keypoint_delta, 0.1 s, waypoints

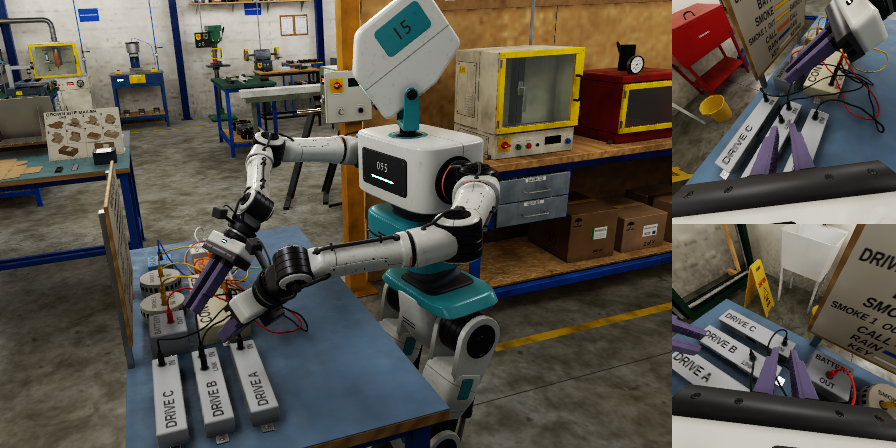R -333 574 1111, -53 70 -48, -67 0 74, 20. L -233 573 990, -56 71 44, 62 0 79, 20. Base. Camera 720, -1 34 94, 100 4 0

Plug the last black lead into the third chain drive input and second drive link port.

R529439520502502500502502500 L529439485502502500502502500 B500500500
